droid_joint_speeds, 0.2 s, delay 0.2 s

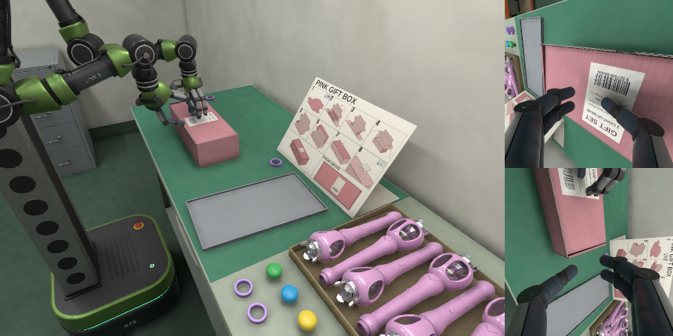R joints -6 -28 133 2 -103 9, 374 -195 202, 67 1 -74, 74 -6 67, 31, tips 0 -25 146, 12 24 147, -12 24 147. L joints -26 9 89 -5 -99 -65, 473 -41 125, 0 -57 -82, 0 82 -57, 37, tips 0 26 145, 12 -28 147, -12 -28 147. Torso joints 708. Base. Camera 137 -1061 628, 39 71 -58, 87 -48 0

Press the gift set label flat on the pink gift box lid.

[0.00, 0.00, 0.00, 0.00, 0.00, 0.00, 0.75, 0.000, 0.000, 0.000, 0.000, 0.000, 0.000, 0.000, 0.000, 0.000, 0.07, 0.21, -0.29, 0.00, 0.08, -0.06, 0.66, 0.000, 0.005, -0.001, 0.000, 0.000, 0.000, 0.000, 0.000, 0.000, 0.000, 0.000, 0.000, 0.00]
